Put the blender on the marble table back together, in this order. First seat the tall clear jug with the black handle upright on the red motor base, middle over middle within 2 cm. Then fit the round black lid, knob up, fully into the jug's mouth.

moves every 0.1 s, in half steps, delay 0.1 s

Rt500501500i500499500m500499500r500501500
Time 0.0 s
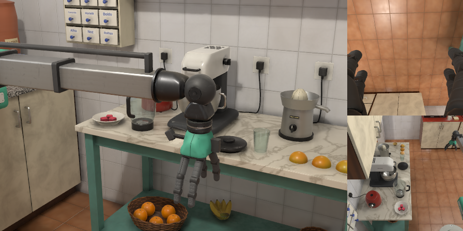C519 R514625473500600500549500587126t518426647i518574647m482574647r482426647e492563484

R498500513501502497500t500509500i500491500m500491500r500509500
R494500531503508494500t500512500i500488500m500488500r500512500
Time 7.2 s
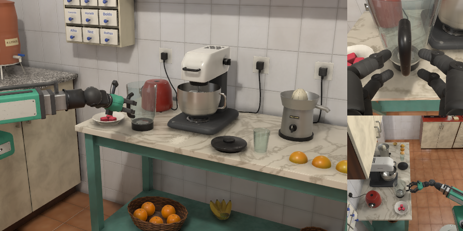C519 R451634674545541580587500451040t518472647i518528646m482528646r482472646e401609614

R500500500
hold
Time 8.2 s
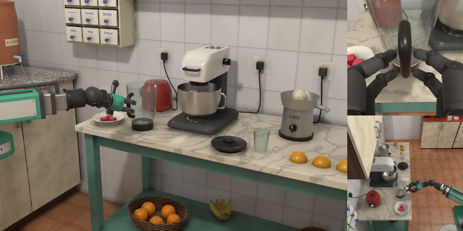C519 R451634674545541580587500451021t518482646i518520646m482520646r482480646e401609614

Rt500505500
Rt500505500i500495500m500495500r500505500
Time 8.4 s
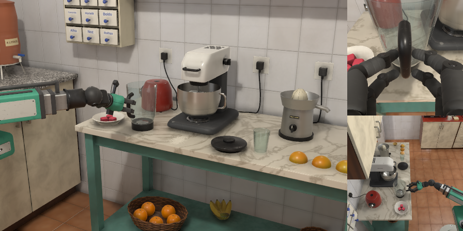C519 R451634674545541580587500451015t518485646i518517646m482517646r482483646e401609614

Rt500505500i500495500m500495500r500505500
Rt500499500i500495500m500495500r500505500
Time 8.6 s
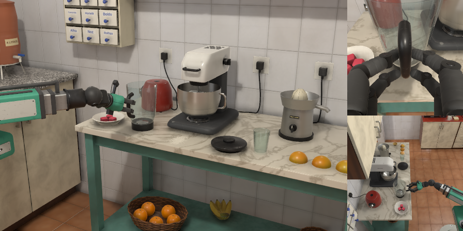C519 R451634674545541580587500451012t518487647i518515647m482515647r482486647e401609614

Rt500502499i500498499m500498499r500501499
Rt500515492i500480490m500480490r500519490
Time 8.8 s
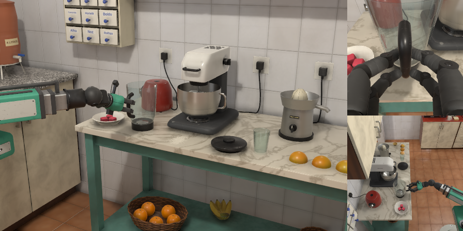C519 R451634674545541580587500451011t518486647i518514647m482514647r482486647e401609614

Rt500528484i500464477m500464477r500536477
Rt500535476i500455465m500454465r500545465
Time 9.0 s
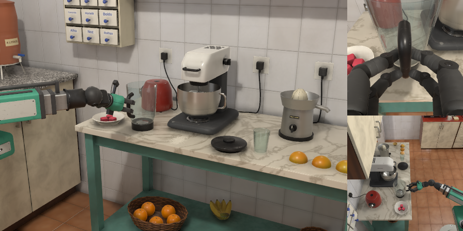C519 R451635674545541580587500451006t519489646i518512646m482512646r482489645e401609614

Rt500533478i500456467m500456467r500543468
hold
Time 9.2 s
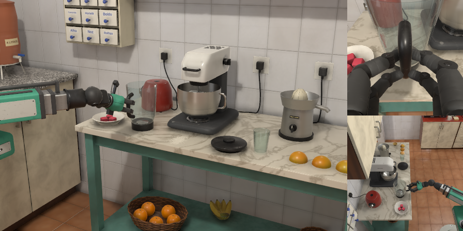C519 R451635674545541579587500451004t519491645i518511645m482512645r482489645e401609614

hold
hold
R501492502
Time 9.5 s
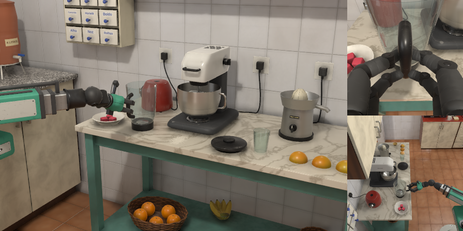C519 R451635674545542579587500451004t519491645i518511645m482512645r482489645e401609614

R501484502e500490500
R500472500e499478498
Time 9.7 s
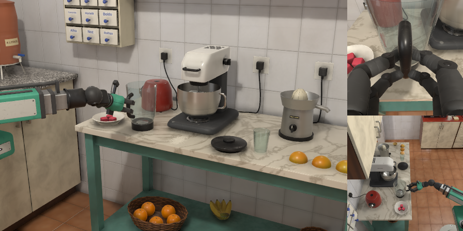C519 R451634674544542579587500451004t519491645i518511646m482512645r482489645e401608614

R499458498e498466497
R499446498e498458497
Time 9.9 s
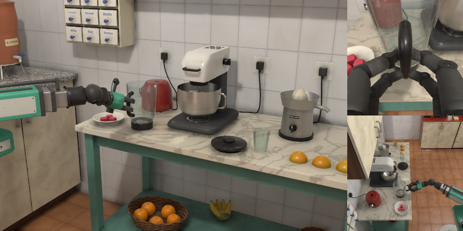C519 R451631674544543579587500451004t519491645i518511646m482512645r482489645e401605614

R499434498e496456493
R499432498505500497500t499529480m500457469e494456494
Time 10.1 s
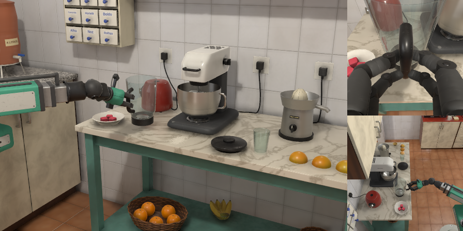C519 R451625674544541579587500451001t519492645i518510645m482512645r482489644e401600614

R499436498e495456496
R497442499e496458497
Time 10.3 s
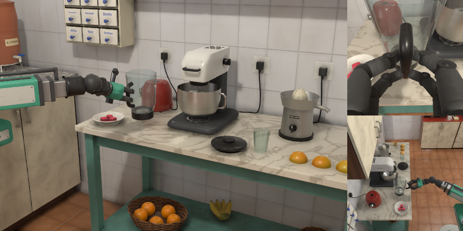C519 R451620674545540580587500451001t519492645i518510645m482512645r482489644e401595614

R497440499502500499500e498458497
R500442500503500498500e498458497
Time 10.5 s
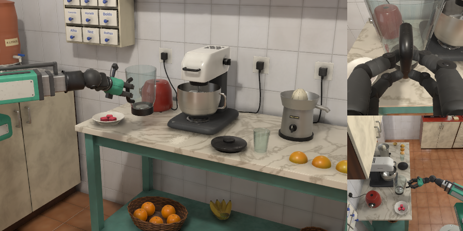C519 R451615674545540580587500451001t519492645i518510645m482512645r482489644e401590614

R500440500e498458497
R499444498e498456497
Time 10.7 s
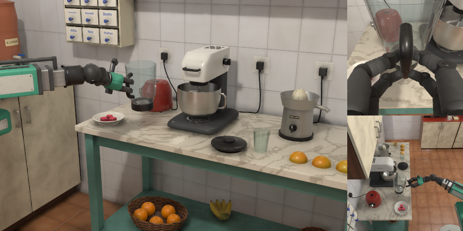C519 R451609674545540580587500451001t519492645i518510645m482512645r482489644e401585614

R497444499e498458497
R497442499e498458497
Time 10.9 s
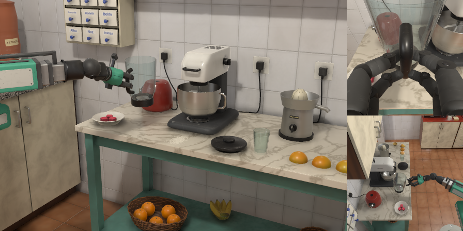C519 R451605674545540580587500451001t519492645i518510645m482512645r482489644e401580614

R499442498e498456497
R499444498t499529481i500458466e498458497
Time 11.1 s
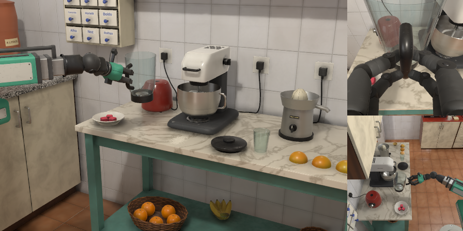C519 R451599674545540580587500451001t519492645i518510645m482512645r482489644e401575614

R500446500e499456498
R498452501e500456500
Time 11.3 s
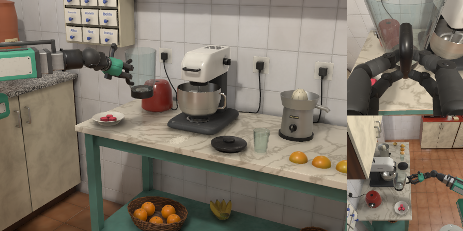C519 R451594674545541580587500451001t519492645i518509645m482512645r482489644e401570614

R497464499e500468500
R499480498505500497500e500482500
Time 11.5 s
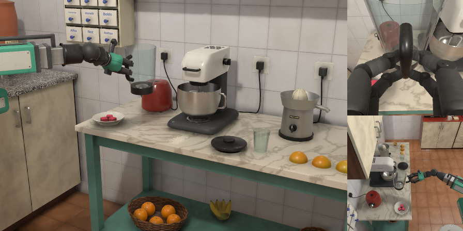C519 R451591674545541579587500451001t519492645i518509645m482512645r482489644e401566614

Re500494500
hold
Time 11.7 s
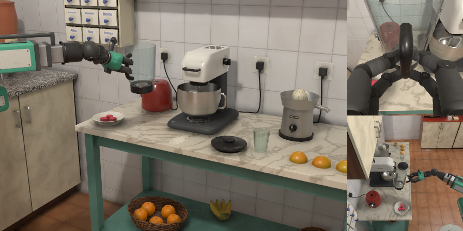C519 R451591674545541580587500451001t519492645i518509645m482512645r482489644e401566614

hold
hold
R497484499e499488498
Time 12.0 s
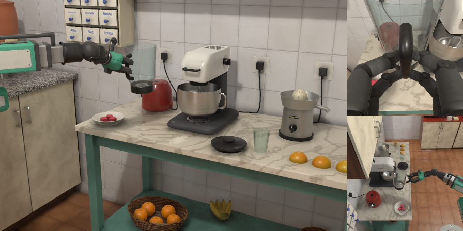C519 R451591674545541580587500451001t519492645i518510645m482512645r482489644e401566614

R497474499e498476501
R497466499e500472500
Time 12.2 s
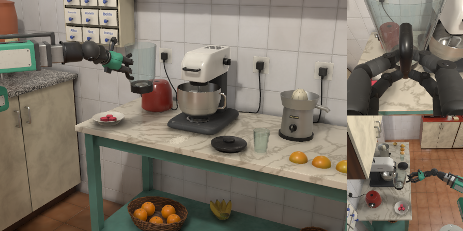C519 R451590674545541580587500451001t519492645i518509645m482512645r482489644e401564614

R499472498e500474500
Re502486499
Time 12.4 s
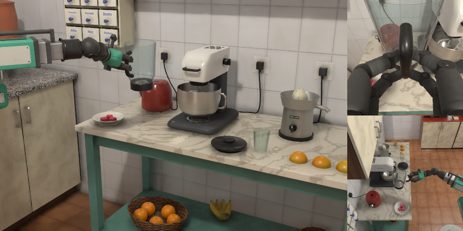C519 R451587674545541580587500451001t519492645i518509645m482512645r482489644e401562614

hold
hold
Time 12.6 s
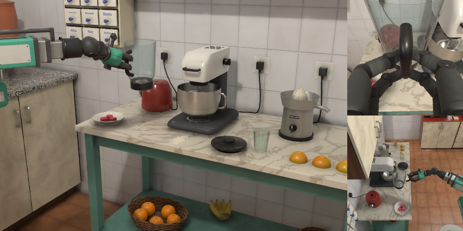C519 R451587674545541580587500451001t519492645i518509645m482512645r482489644e401562614

Ri501458465r501542469
hold
R499490507
R503492521
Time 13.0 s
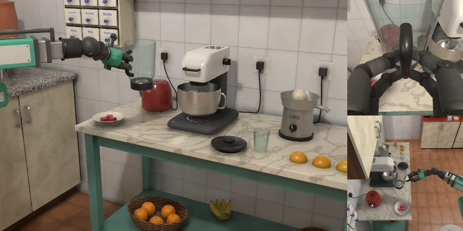C519 R451587674545541580587500451001t519492645i518509645m482512645r482489644e401562614

R508492539503500498500e512492534
R511494556e517490550
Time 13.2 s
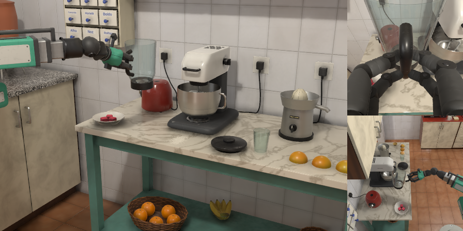C519 R452588677545541580587500451001t519492645i518509645m482512645r482489644e402562618

R512494571503500498500e520492564
R516496585502500499500e525492578
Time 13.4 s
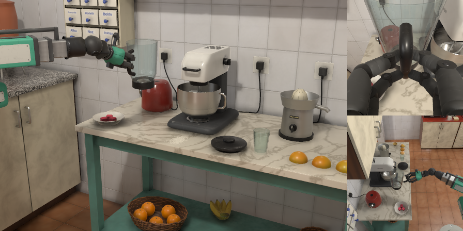C519 R453588684545542579587500451001t519492645i518509645m482512645r482489644e404562625

R518496593e527492586
R517494596503498496500e528492587
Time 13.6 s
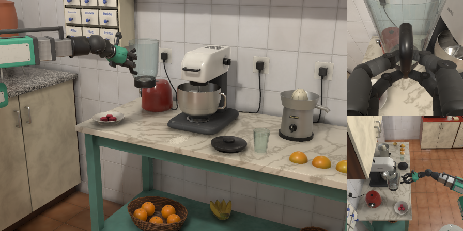C519 R455589694544543579587500451001t519492645i518509645m482512645r482489644e408562635

R516496594503498496500e527492588
R518496593502500499500e527492588
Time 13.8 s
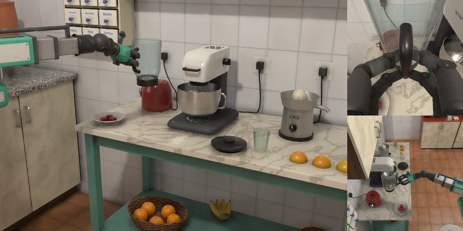C519 R457589705544544578587499452001t519492645i518509645m482512645r482489644e411562645

R518496593502500499500e528492590
R517494596t499528481i501457464m501457469e528492590
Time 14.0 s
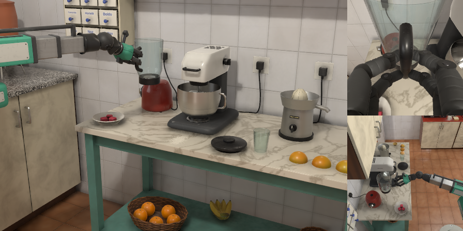C519 R460590716544545578587499451001t519492645i518509645m482512645r482489644e414562655

R516494594503498498500e526494591
R518496593501498497500e525492589
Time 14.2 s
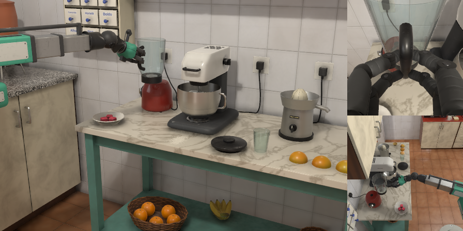C519 R462590729543546578588499452001t519492645i518509645m482512645r482489644e417562665

R517494587e523492586
R513494576503500498500e519494574
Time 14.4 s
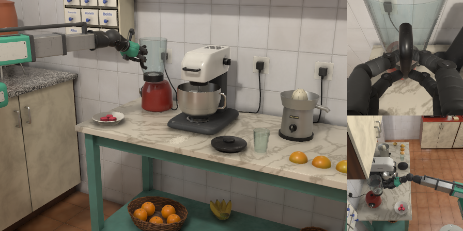C519 R464591737543547577588498452001t519492645i518509645m482512645r482489644e420562675

R510494559e514494558
R507492542e512494542
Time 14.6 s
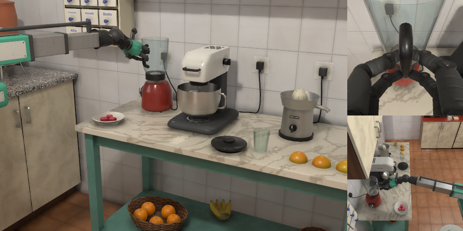C519 R466591746543548577588498452001t519492645i518509645m482512645r482489644e421562681

R503492526e506492527
Re502494512
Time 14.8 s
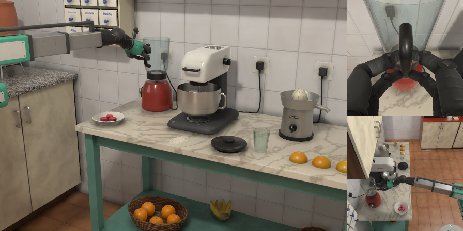C519 R466592749543547577588498452001t519492645i518509645m482512645r482489644e422562685

R500490500503500498500e501492502
Re500492500
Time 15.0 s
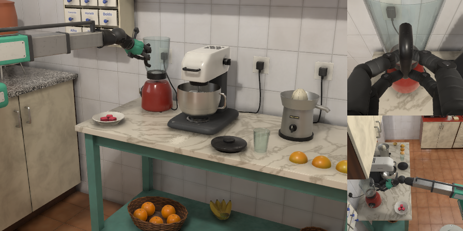C519 R466592750543548577588498452001t519492645i518509645m482512645r482489644e422562685

R499490498
hold
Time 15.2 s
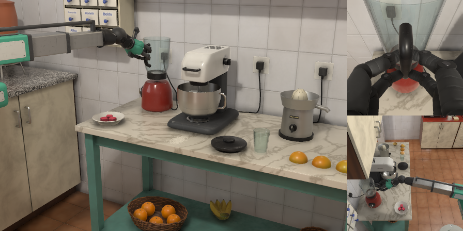C519 R466592750543548576588498452001t519492645i518509645m482512645r482489644e422562685

hold
R499498498
R499512498e499518498
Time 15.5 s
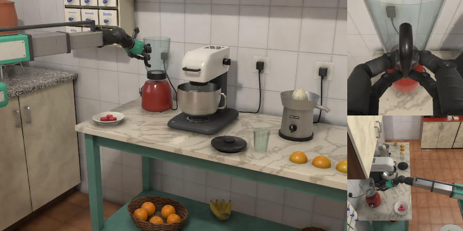C519 R466592750543548577588498452001t519492645i518509645m482512645r482489644e422563685

R497520499e499524498
R497514499e500516500
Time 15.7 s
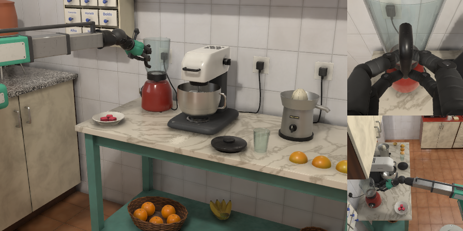C519 R467595750543548577588498452001t519492645i518509645m482512645r482489644e422566685

Rt499528482i501457463m501457470r501542470e500504500
hold
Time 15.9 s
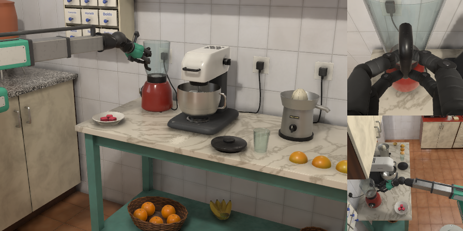C519 R466597750543548577588498452001t519492645i518509645m482512645r482489645e422567685

hold
hold
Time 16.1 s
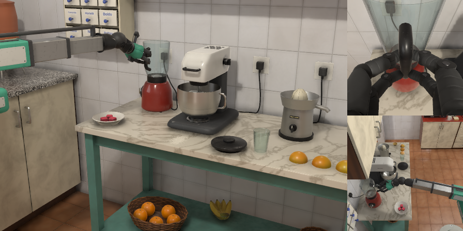C519 R466596750543548577588498452001t519492645i518509645m482512645r482489645e422567685

R500496500500500500500t499519489i501469479m501469483r501530483
Rt500505498i500491496m500492497r500508497
R500494500t500499500i500501500m500501500r500499500
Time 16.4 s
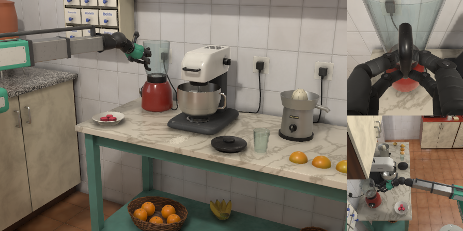C519 R466597750543548576588498452001t519492645i518509645m482512645r482489645e422567685

Rt500498500i500502500m500502500r500498500
Rt500497500i500502500m500503500r500497500
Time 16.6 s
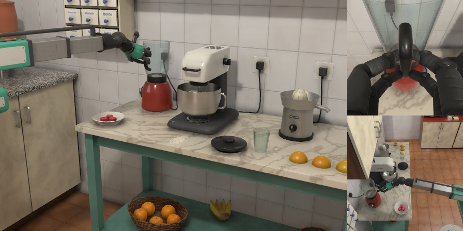C519 R466596750543548576588498452006t519490645i518512646m482514645r482487645e422566685

Rt500494499i500506499m500505500r500495500
Rt500483501i500516500m500516501r500484501
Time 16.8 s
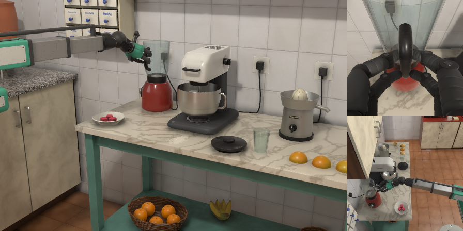C519 R466596750543548576588498452009t519488645i518513646m482515645r482486645e422566685

Rt500485501i500516500m500514501r500485501
Ri500511501m500509501r500490501
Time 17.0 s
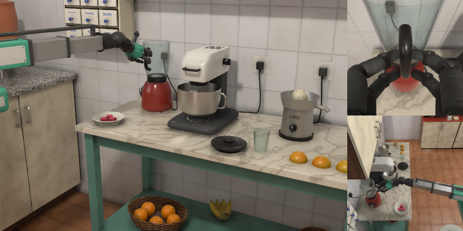C519 R466596750543548577588498452026t519479646i518521646m482523646r482478646e422566685

hold
hold
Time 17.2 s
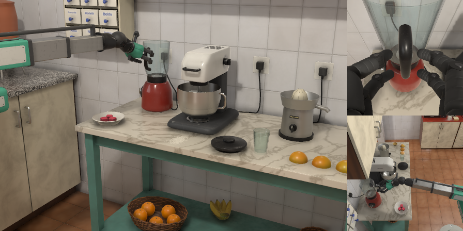C519 R466596750543548577588498452039t519473646i518528646m482528646r482472646e422566685

hold
R491500484t500493500i500506500m500506500r500494500
R481500462t500485500i500514500m500514500r500485500
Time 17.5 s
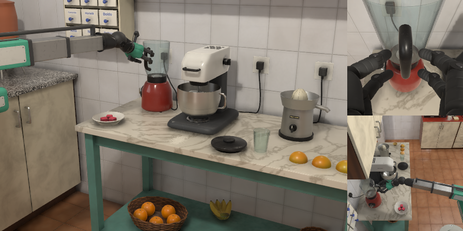C519 R466596750543548577588498452040t519472646i518528647m482528646r482472646e422566684

R472498438i500514500m500514500
R467498420502500499500
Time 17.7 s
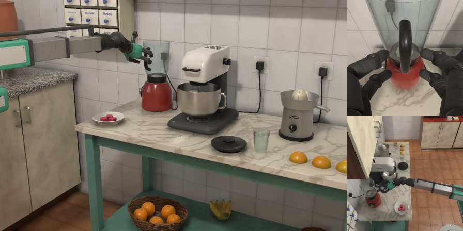C519 R464596744543548577588498452058t519463646i518536647m482536647r482464646e418566677

R467496404503502501500r500496500
R473494391504504500500
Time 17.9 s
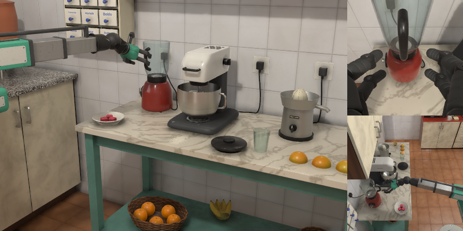C519 R460595735543547577588498452068t519458646i518542647m482542647r482458646e414566667

R484492385506504499500
R496490383505504497500
